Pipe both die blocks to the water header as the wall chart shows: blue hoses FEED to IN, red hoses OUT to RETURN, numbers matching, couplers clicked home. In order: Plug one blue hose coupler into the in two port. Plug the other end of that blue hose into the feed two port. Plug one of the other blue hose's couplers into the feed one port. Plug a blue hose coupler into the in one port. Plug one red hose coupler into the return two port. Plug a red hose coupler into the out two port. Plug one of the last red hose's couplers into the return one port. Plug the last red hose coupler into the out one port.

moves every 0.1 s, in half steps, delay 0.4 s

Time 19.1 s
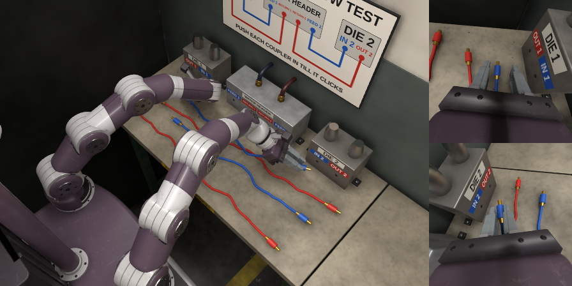C556 R558757401573562470463500407016e483683370 L464762494456561566583500556044e440691423

L498504497
hold
L499498498500500500464
hold
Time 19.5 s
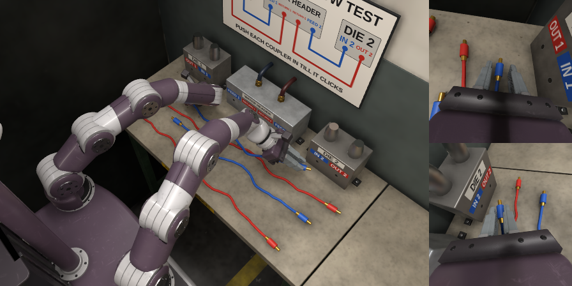C556 R558757402573562470463500407016e483683370 L461774497451562562579500562036e442700427

hold
hold
hold
hold
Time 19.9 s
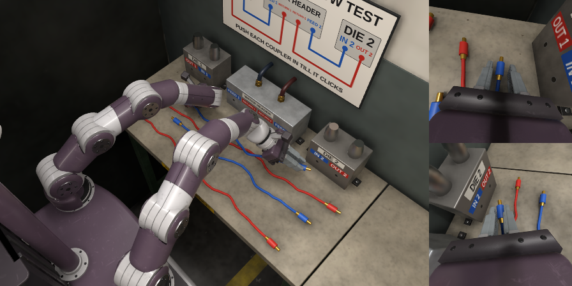C556 R558757402573562470463500407016e483683370 L461775496451561562579500561019e443701427

R499496498500492500500 L507466496500510500500
R503494498500484500500 L516434492502522499500
R508494493502478499500 L533420480501528497500
R510498489502474499500 L549428468500532500500
R511500491500472500500 L556446462498534501500
R509500492498472501500 L556468457500534500500
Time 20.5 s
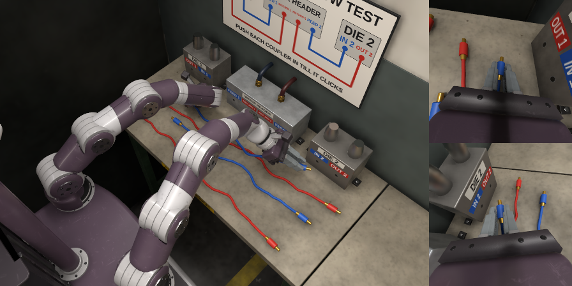C556 R558757402574562472465499406016e483683369 L462772497453561564581500559016e442698426

R509498495500472500500 L554484454500536500500
R506498494500472500500 L553492449500536500500
R504498495501472502500 L556498445499536498500
R504498495499472503500 L558498444499534498500
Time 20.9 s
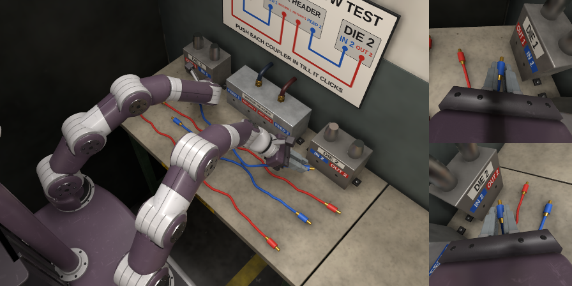C556 R561757400578561487483500401016e483678364 L472757490470562573593500538016e439686418

R502498496499472503500 L560498441500534500500
R502498496499472503500 L562498440500536500500
R501498497499472503500 L563498439499536498500
R499498498500474504500 L566500435497536499500
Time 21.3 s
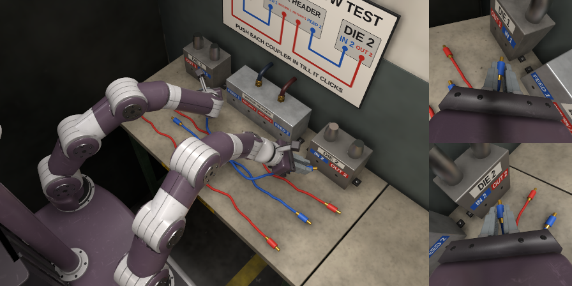C556 R563757400578562503504500400016e483674358 L485755480491561579599500511016e438681410

R497500499499474505500 L565500433497536499500
R498502501498472504500 L568500431499536498500
R498504501498472504500 L568504431500536500500
R497506499498474504500 L565506433500534500500
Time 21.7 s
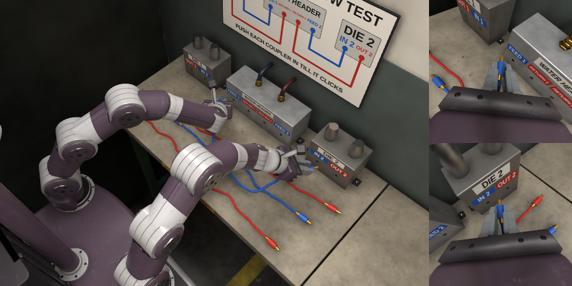C556 R564757399575564520526500403016e484672352 L499755467513561578599500484016e439679403

R497504499499478503500 L552506448499528498500
R497504502500484500500 L537506461499520498500
R498504508500486500500 L531506470499516498500
R499506503500488500500 L533506469499518498500
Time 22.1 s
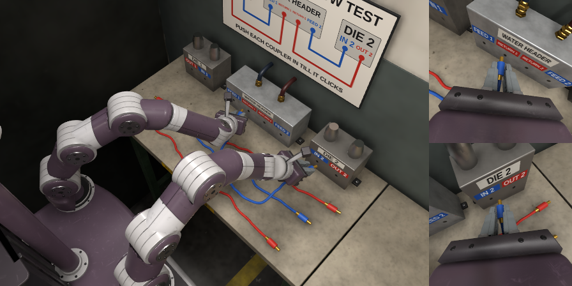C556 R564758400567566534546500411016e486672348 L515756452532562572591500458017e441680397

R501514497502486496500 L542514461500522500500
R500522504507482491500 L554522454500524500500
R503528512507482491500 L554528461499522498500
R505530516506486494500 L543530474499518498500
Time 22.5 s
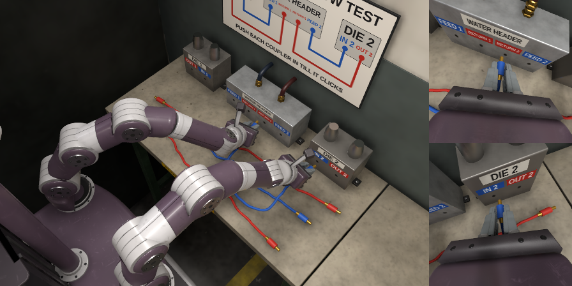C556 R564759401560567543558500418016e484679343 L525758442544562565583500444017e443682395

R504520511504492495500 L523520488
hold
hold
L496496500
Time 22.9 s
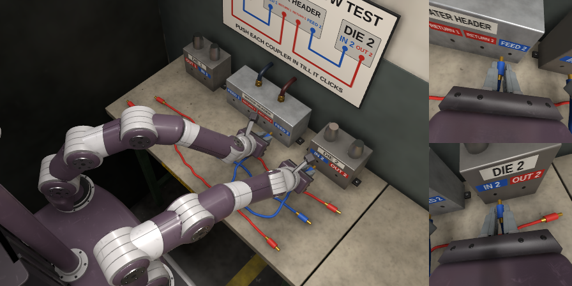C556 R565764402558563552567500426016e479699337 L536763433554562557572500431017e448688393

hold
hold
R496498500 L498498504
L496498505
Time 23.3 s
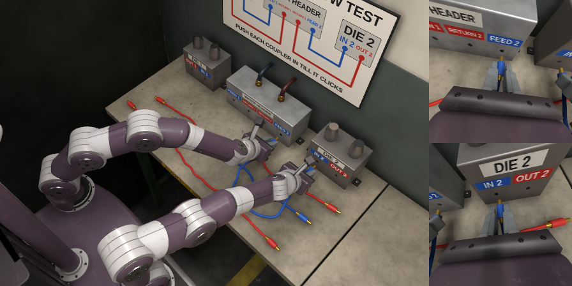C556 R566767403557561555569500428016e479703337 L539766431557562554569500428017e449690393

hold
hold
L497498499
hold
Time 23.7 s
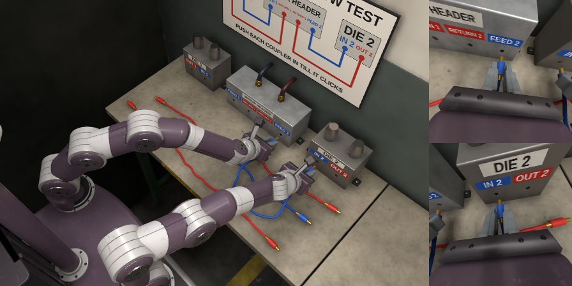C556 R566767403557562555569500428016e479703337 L539766432557562554569500428017e449691393

R497496502
R499494505 L501496502
R501494509e511488510 L503496505e503506501
R502496511e513486511 L504496507
R502494511 L505496504
R503496510 L505498504
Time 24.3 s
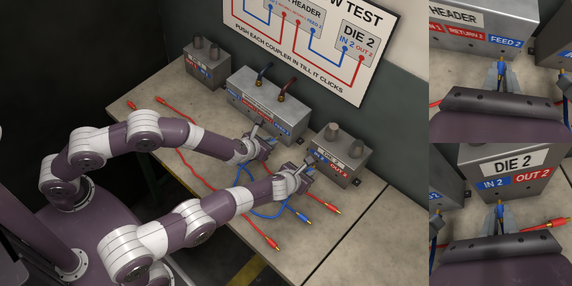C556 R566767403557561555569500428016e479703337 L539766432557562554569500428017e449691393

R504496507 L503498505
R504496507 L504496507
R504496507 L504498507
R504498507 L504498507
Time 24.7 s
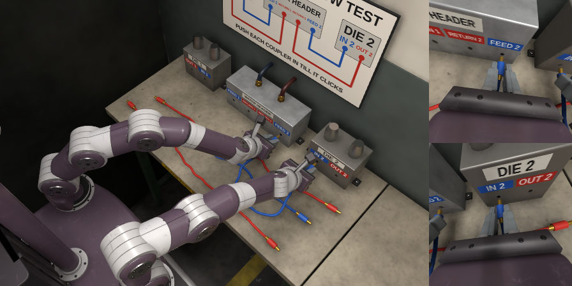C556 R567766405557562554569500428016e481701339 L541766433557562554569500428017e450691394

R505496509 L504498507
L503498505
hold
hold
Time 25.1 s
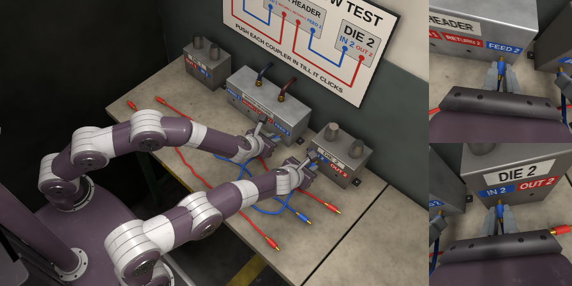C556 R569766407557562554569500428016e483701340 L542766435557562554569500428017e451693394

R505498509 L505498509
R510498513 L510498513
R514498515 L514498515
R514498515 L514498515
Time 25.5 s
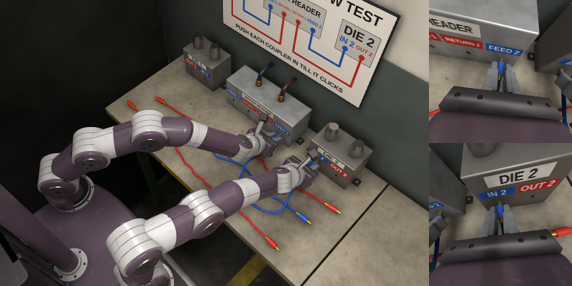C556 R569766408557562554569500428016e484700341 L543766435556562554570500428017e452693395

R519498519 L518498517501502497500
R521498523 L520498521
R520498521 L520498521502500496500
hold
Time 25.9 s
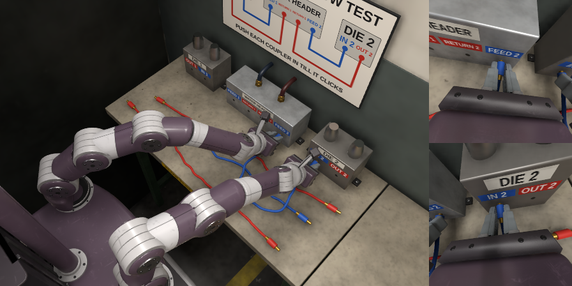C556 R570766409556562554569500428016e486700342 L544766436556563554570500428017e453695396

R508498509 L508498509
R503498505 L502498503
R498498501 L497498499
R495498499 L493496497
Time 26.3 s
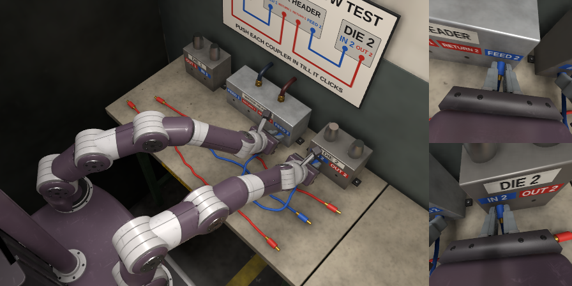C556 R571766410556563554569500428016e488699344 L545766437556563554569500428017e453696397

R495498499 L493496497
hold
hold
R497496499500500500519 L497498499500500500519
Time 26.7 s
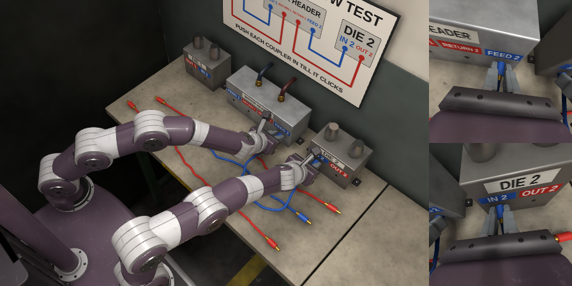C556 R571766410556562554569500428016e487700343 L545766437557562554569500428017e453695396

R498494501 L498498501
hold
L498498501
R500498500
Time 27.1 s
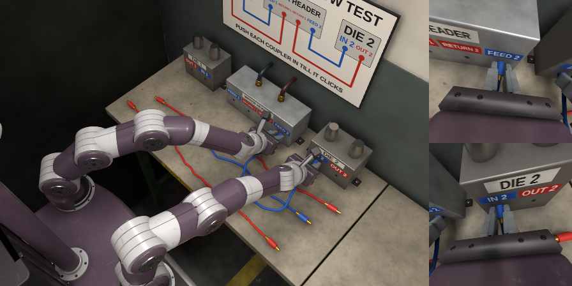C556 R571766410557562554569500428016e486700342 L545766437557562554569500428017e452694396

hold
hold
hold
hold
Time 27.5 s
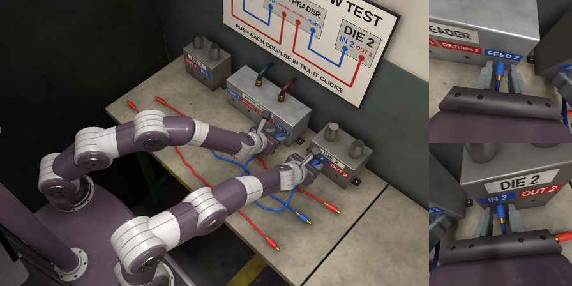C556 R571766410557562554569500428035e486700342 L545766437557562554569500428036e452695396

hold
R496494500 L497498499
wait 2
R497498499
hold
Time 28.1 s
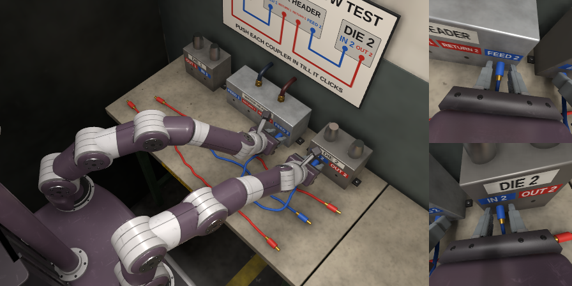C556 R571766410557562554569500428035e486700342 L545766437557562554569500428036e453695396

R496494498 L495492499500498500500
R486472485500508500500 L479472492500490500500
R479454468501518502506 L461452489500482500506
R476458456498526504500 L435452497500472500500
R480474451493532509500 L417468513500466500503
R487488454493534509500 L413482529500464500500
